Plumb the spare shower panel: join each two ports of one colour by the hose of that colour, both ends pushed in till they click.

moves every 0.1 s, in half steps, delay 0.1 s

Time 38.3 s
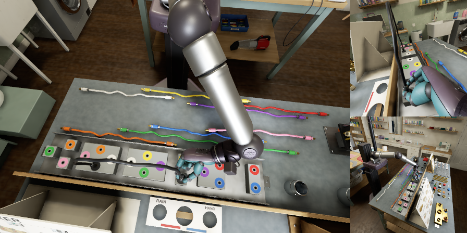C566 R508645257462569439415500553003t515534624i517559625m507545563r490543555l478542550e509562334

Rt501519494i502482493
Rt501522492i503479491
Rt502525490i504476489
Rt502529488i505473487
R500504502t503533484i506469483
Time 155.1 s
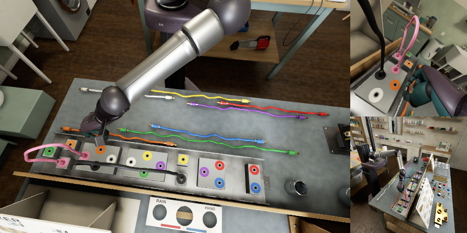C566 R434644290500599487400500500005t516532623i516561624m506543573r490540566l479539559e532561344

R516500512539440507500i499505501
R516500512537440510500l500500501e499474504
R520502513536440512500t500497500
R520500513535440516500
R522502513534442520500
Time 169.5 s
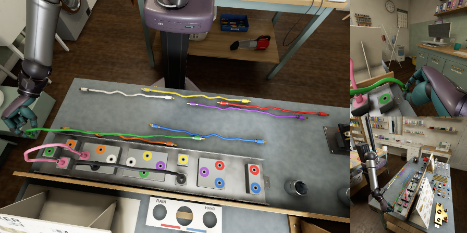C566 R370639293518574436416477451004t514533624i516558625m507545563r490543555l478542550e430543375

R544500459497522460500
R547504455498516471500
R547510457
R536512469499504494500
hold
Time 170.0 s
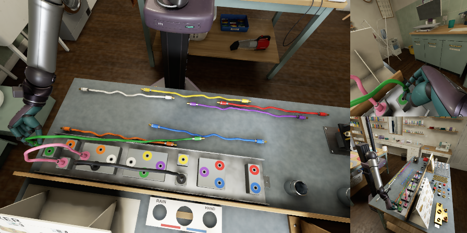C566 R379640284526567430407500464004t514533624i516558625m507545563r490543555l478542550e433542373

R509502496
hold
hold
hold
hold
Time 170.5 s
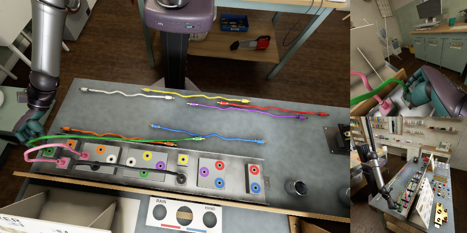C566 R382641282527566430406500465004t514533624i516558625m507545563r490543555l478542550e434543371

hold
R504496501
R506496501
hold
hold
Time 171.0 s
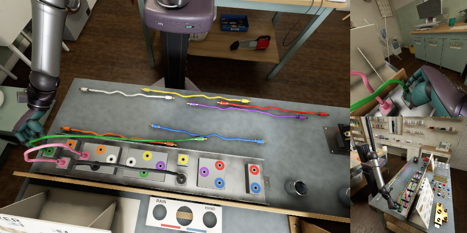C566 R382641281527566430406500465004t514533624i516558625m507545563r490543555l478542550e434543371

hold
R504502501
R504506501
R506510501
R504510501
R504510501
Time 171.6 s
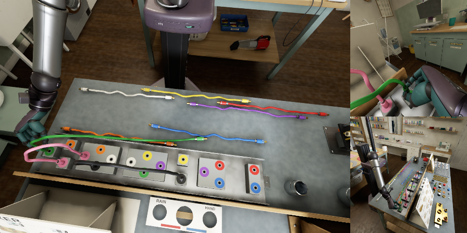C566 R383642281527566430406500465004t514533624i516558625m507545563r490543555l478542550e435543370

R502508500
R502508502
R502508502
R502508502
R503506503
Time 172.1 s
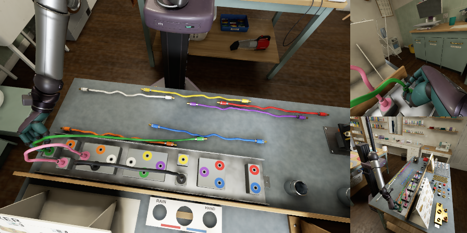C566 R383645281527566430406500465004t514533624i516558625m507545563r490543555l478542550e434545369

R503506503
Rt504521492i503483493
Rt504525490i504480491
Rt505528488i505476489
R502502500t505531486i505473487
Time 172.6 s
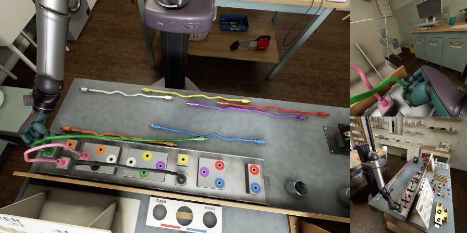C566 R383645281526566430406500465003t515533624i517558625m507545563r490543555l478542550e434546369

Rt505534484i505470484
Rt506535482i507469483
hold
hold
R503504503
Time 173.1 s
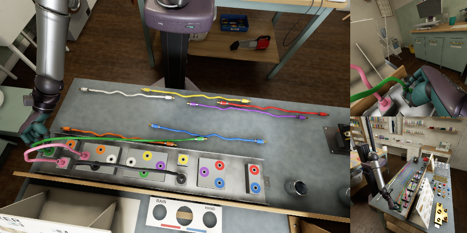C566 R383645281526566430406500465002t515534623i516558625m507545563r490543555l478542550e434546369

R503506505
R503510505
R503512505
R503512503
hold
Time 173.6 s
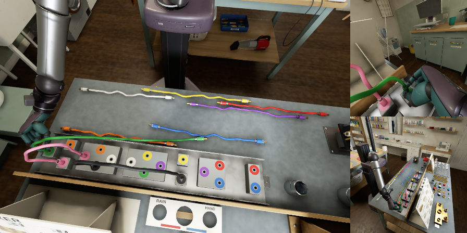C566 R383646281526566430406500465002t515534623i516558625m507545563r490543555l478542550e434546369

hold
hold
R505498503
R505486503
R503478503
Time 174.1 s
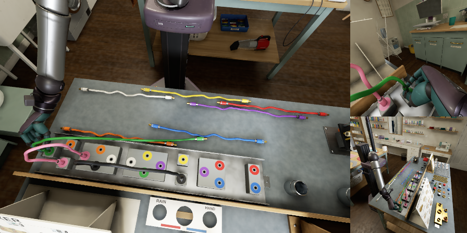C566 R383646281526566430406500465002t515534623i516558625m507545563r490543555l478542550e434546369

R503472503
hold
Rt504528488i505474487m500500499
R502494502t503520493i503481493r499501499
Rt503515495i502486495
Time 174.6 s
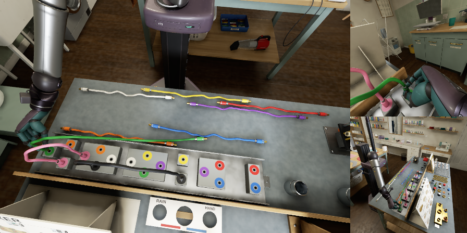C566 R383642282527566430406500465002t514534623i516558625m507545562r490543555l478542550e435543370

Rt504516495r500501500
hold
hold
R504504499
R507508497
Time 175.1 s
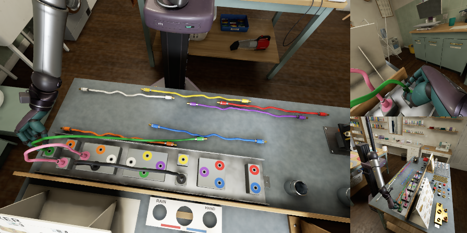C566 R383642282527566430406500465003t513533624i516558625m507545562r490544555l478542550e435543370

R507512497
R504510501
R502510502
R502508502
R502508502t506517494m500500501r499499500
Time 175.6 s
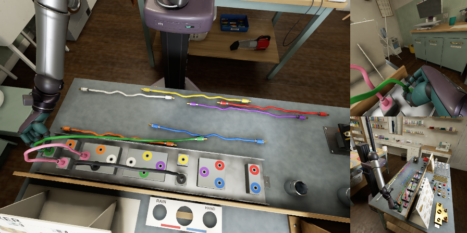C566 R384645281527566430406500465003t513533624i516558625m507545562r490544555l478542550e435545369

R502506502
R502506502
Rt504521493i503482493
Rt504524490i504479490
Rt505528488i505475488
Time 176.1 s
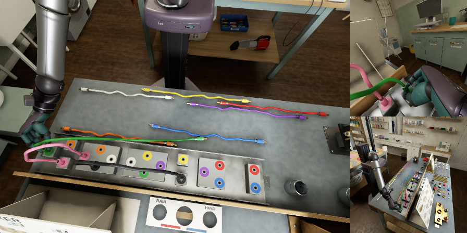C566 R383645281526566430406500465003t515533624i516558625m507545563r489543555l478542550e434546369

Rt505531486i505472486
Rt506534484i505470484
Rt506535482i506468482
R502504502
R499506504
R499510504
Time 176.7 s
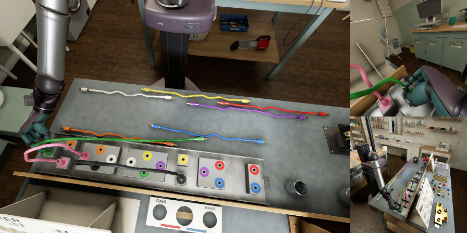C566 R383645281526566430406500465002t514534624i516558625m507545563r489543555l478542550e434546369

R501512504
R503512505
hold
hold
R503498505
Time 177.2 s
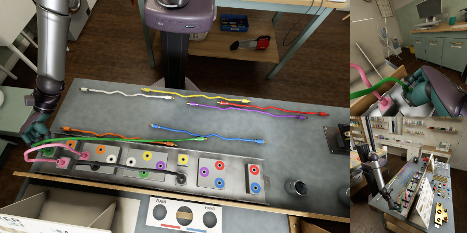C566 R383646281526566430406500465002t515534624i516558625m507545563r489543555l478542550e434547369

R503488505
R502480502
R502476502
R502480502t506528488i505474488m500500499
Rt506520492i503482492r500501499
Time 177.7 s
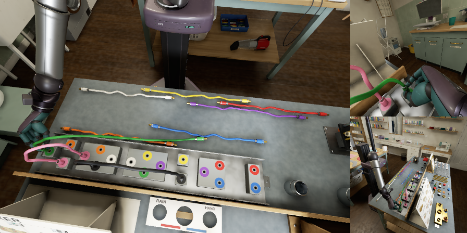C566 R383644281526566430406500465002t514534623i516558625m507545563r489543555l478542550e434544370

Rt505516495i502486495
hold
Rr500500501
hold
hold
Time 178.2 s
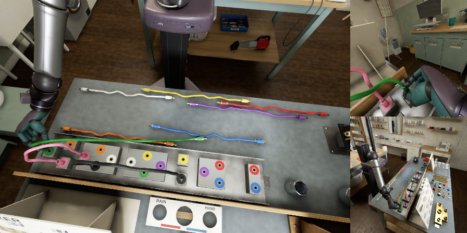C566 R383643282527566430406500465003t514534624i516559625m507545562r490544555l478542550e434543370

R504500499
R505502497
R505506497
R504508499
R504510501
R503508503
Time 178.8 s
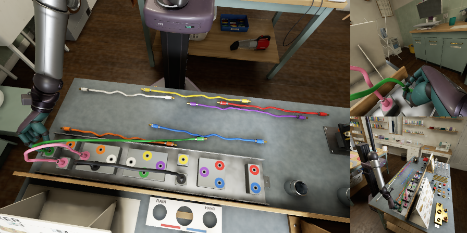C566 R384644281527566430406500465003t514534624i516559625m507545562r490543556l478542550e434544370

R502508502
R502506502
R502506502t504518493i503483494m500500501
Rt504522491i504480491
Rt504525489i504477489
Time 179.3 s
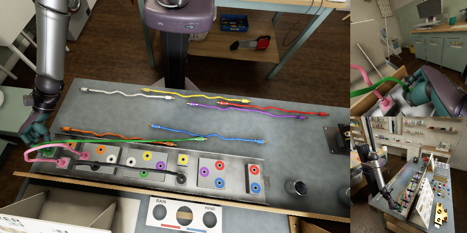C566 R383645281526566430406500465003t515534624i516558625m507545562r490543556l478542550e434545369

Rt505528488i505473487
Rt505531485i503470484
Rt506534483i504467482
Rt507535482i507468483
hold
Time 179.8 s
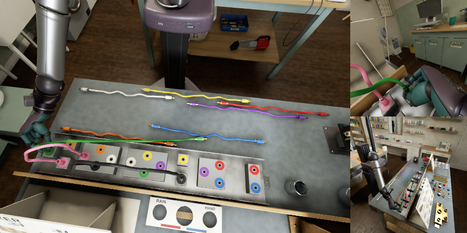C566 R384645281527566430406500465002t514534624i516558625m507545563r490543556l478542550e434546369

hold
hold
R501504506
R498508508
R498512510
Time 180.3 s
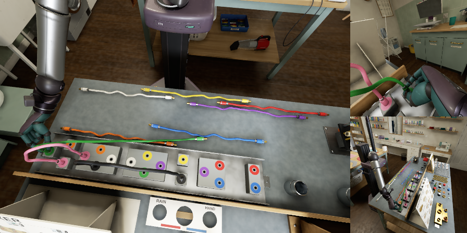C566 R383645281527566430406500465002t514535623i516558625m507545563r490543556l478542550e434546369

R500514508
hold
R503512505
hold
hold
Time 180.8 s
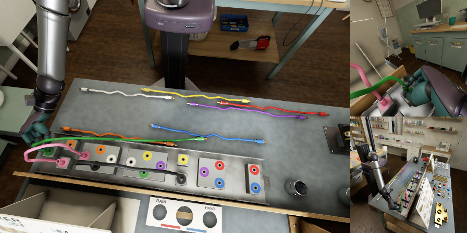C566 R383646281526566429406500465002t516535623i516558625m507545563r490543556l478542550e434547369

hold
R503494505
R503482505t505533483i507467482
R503474505
R502470502
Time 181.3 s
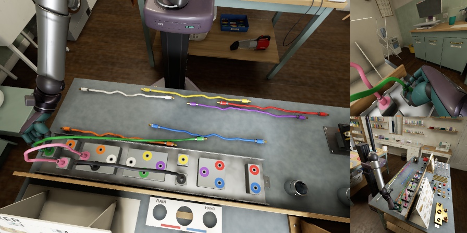C566 R383646282527566430406500465002t514535623i516558625m507545563r490543556l478542550e434546370

R501474504
Rt506531485i506469484
Rt505523491i504477490m500500499r500500499
Rt505515495i503484494
Rt505514495
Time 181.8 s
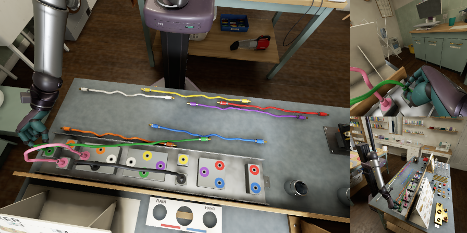C566 R383643282526566430406500465002t513535623i518559625m507545562r490543555l478542550e434543371

Rt506515495
Rt506517494i501483493
Rt506521492i502479491m500500501
Rt507523491i503478490
Rt507527488i505475488
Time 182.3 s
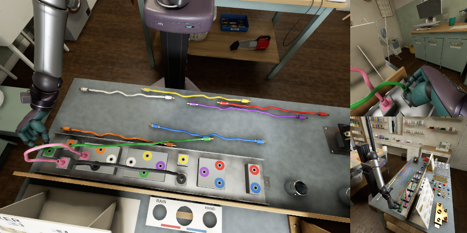C566 R383643282527566430406500465003t513534624i516558625m507545562r490543555l478542550e434543371

R504498501t508532485i506470485r500500501
R509500496t509535482i507468482
R512502492
R512506492
R507506497t508534483
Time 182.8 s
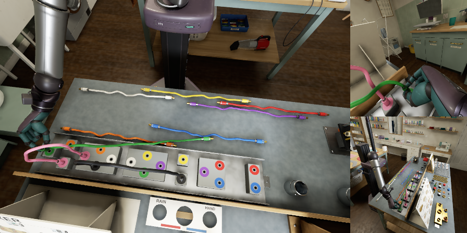C566 R384643281527566430406500465002t513535623i516558625m507545563r490543556l478542550e435543370

R504508501
R502508502
R502508502
R502508502
hold
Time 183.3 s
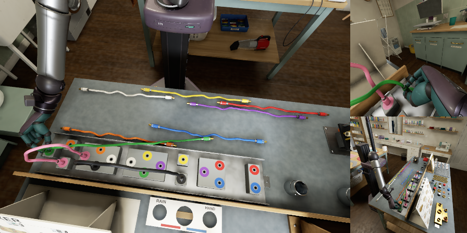C566 R385644280526566430406500465002t514535623i516558625m507545563r490543556l478542550e435545369

R503508503
hold
hold
R503500505
R503492505e505494497
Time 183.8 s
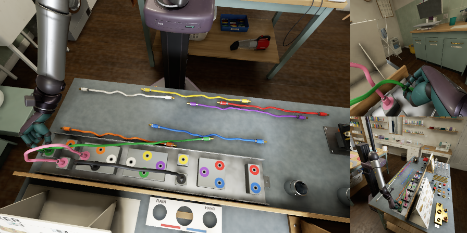C566 R385644280526566430406500465002t514535623i516558625m507545563r490543556l478542550e435545369

R502486502
R502484502
R502484502
Rt508531485i506471485
Rt508526489i505476489r500500499
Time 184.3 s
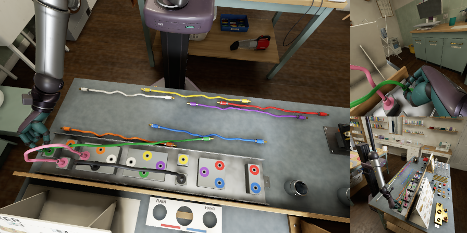C566 R385642281527566430406500465002t513535623i516558625m507545563r490543556l478542550e436543369

Rt508529486i505472486
Rt508533484i506469484
Rt508534483i507468483
Ri506467482
hold
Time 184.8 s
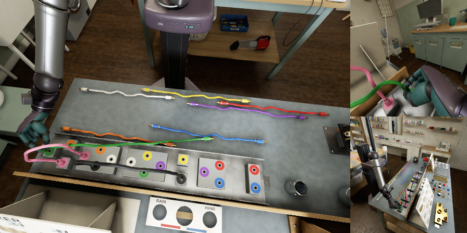C566 R385642281527566430406500465002t514535623i516558625m507545563r490543555l478542550e436543369

R500502502i507468482
R498506502
R498508502
R500508502
R502508502
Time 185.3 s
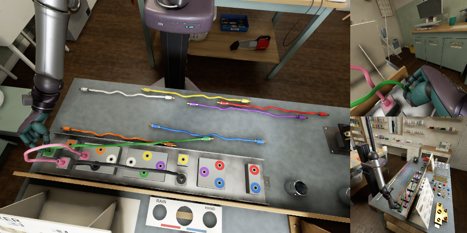C566 R384644281527566430406500465002t514535623i516558625m507545563r490543555l478542550e435544369

R503508503
R503508503
R502506502
R503506503
hold
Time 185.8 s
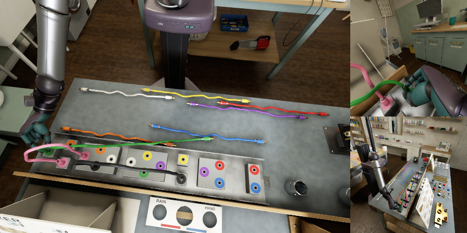C566 R384645281526566430406500465002t514535623i516558625m507545563r490543555l478542550e435545369

R503504503
hold
hold
R499504506
R496506509
R496510509
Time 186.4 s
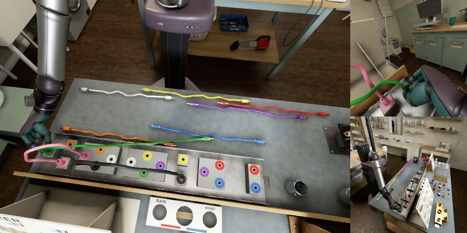C566 R384645281526566430406500465002t514535623i516558625m507545563r490543555l478542550e435546369

R500512508
hold
hold
hold
R503516507t506535482i507468482
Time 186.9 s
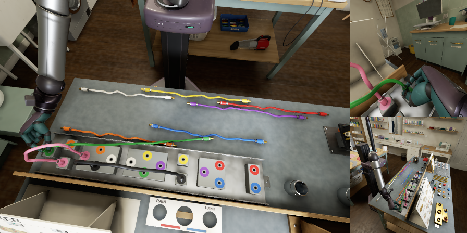C566 R383646281526566429406500465002t516534624i516558625m507545563r490543555l478542550e434546369

R505522507
R505526507
R506530508
R508532508
R508536508
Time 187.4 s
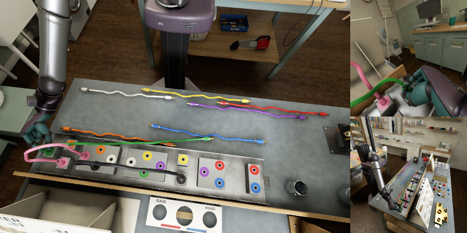C566 R383647282526565429406499465002t518534624i516558625m507545563r490543555l478542550e434548369

Rt501535482i507466480
R509530504
hold
hold
R509528504
R507528504
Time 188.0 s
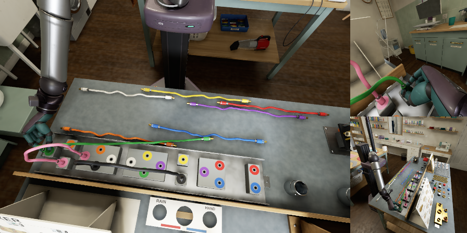C566 R383648282526565428406499465002t521534624i516557624m507545563r490543555l478542550e434549368

R507530504
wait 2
R505516503
R504502501t499527488i505474487
R504496501t499510497i501491497
R502490500t500499500i500501500
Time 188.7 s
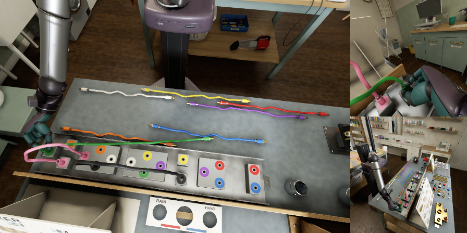C566 R383648282526566429406499465002t520534624i516557624m507545563r490543555l478542550e433549369

Rt501497500i500503500
R502492502t501497500i500503500
R502484500504500501500
R504478499507500504500
R505472495511500505500
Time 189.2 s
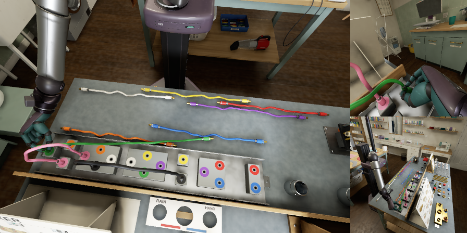C566 R383646282526567431406501465008t521530624i516561625m507545563r490543555l478542550e434547370

R505472495511500505500
R504480499t498499500i500501500m500500503r500499502l500500503
Rt496499500i499502500m500498507r500498506l500499503
Rt495499500i499503500m500497506r500498505l501498506
R502498500m499499506r500498507l501499503
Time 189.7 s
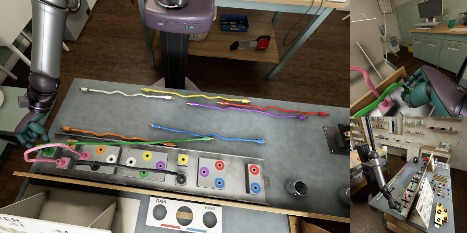C566 R383642281525572435406500465009t518529624i516563625m507544567r490542559l478541553e436542369

Rm499501504l501498504
Rt499504501i500497501m499501505r500499505l501499504
R503498503i500497501
R507496504t499505500i500496500m500500502
Rt500506500i501494500l500500501
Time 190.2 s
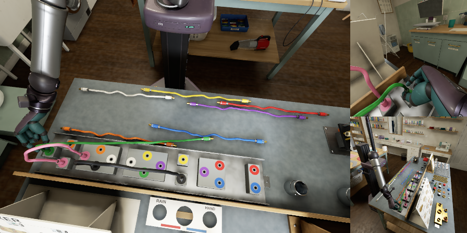C566 R383642281525572435406500465006t515532625i515562626m506544574r490540566l479539559e436542369

Rt500506500i501494500
Rt500505500i501495500
Rt500503499
R502498500t502518494i503482494m500500498r500501498l500500499
Rt504531486i506469485m500500497r500500497l501500497
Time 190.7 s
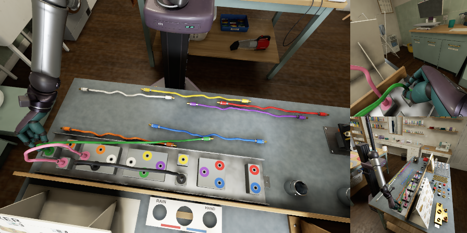C566 R384642281525572435406500465000t515536625i516558626m506544574r490540566l479539560e436541369

R500500500t505540478i508461476m500500497
R498502500m500500497r500500497l501501497
R498508500i508462477m500500497r500500497l501500497
R500514502m500500497r500500497
R500522502m500500497r500500497l500500498
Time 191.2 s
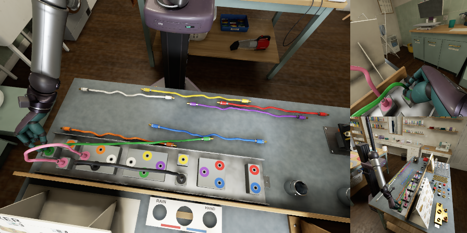C566 R383642281525571434406500465000t516538625i516556626m506544569r490540562l479539555e436542369

R501528504m500500497r500500497l500500498
R501532504
R503538505t504539479m500500497r500501498l500501498
R503544505
R503548505
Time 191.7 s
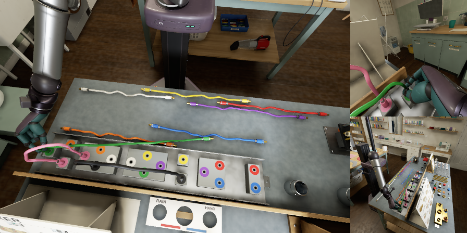C566 R383643280524570433406499465000t516538624i517556626m506544565r490540558l479540552e436544369

R503548505m500501498r500501499l500501499
R503548505
hold
Rr499501499l500501499
hold
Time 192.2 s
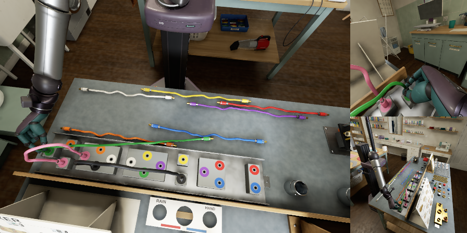C566 R383643280524570432406498465000t517538624i517556626m506545563r490541557l478541551e435545368

hold
R502548509
R501548513
R501550513
Re504522484
R505542507
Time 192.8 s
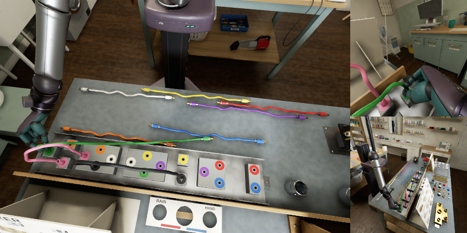C566 R383644281524570433406499465000t517537624i517556626m506545563r490542556l478542551e435545369

hold
hold
hold
hold
hold
